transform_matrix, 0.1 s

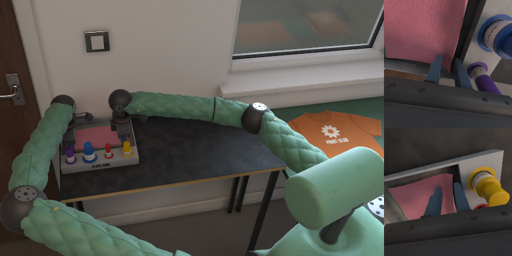R 887 200 40, 0 0 -100, -97 25 0, 24. L 936 393 41, 0 0 -100, -97 25 0, 24. Base. Camera -204 567 1188, 62 -39 -68, -48 -88 7
right matrix: -0.252 -0.968 -0.001 0.887 -0.968 0.252 -0.002 0.200 0.002 0.000 -1.000 0.040; gripper: 0.024
left matrix: -0.252 -0.968 0.000 0.936 -0.968 0.252 -0.004 0.393 0.004 -0.001 -1.000 0.041; gripper: 0.024
base: 0.000 0.000 0.000

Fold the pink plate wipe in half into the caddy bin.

right matrix: -0.252 -0.968 0.000 0.885 -0.968 0.252 -0.001 0.200 0.001 0.000 -1.000 0.045
left matrix: -0.252 -0.968 0.000 0.935 -0.968 0.252 -0.003 0.394 0.002 -0.001 -1.000 0.045
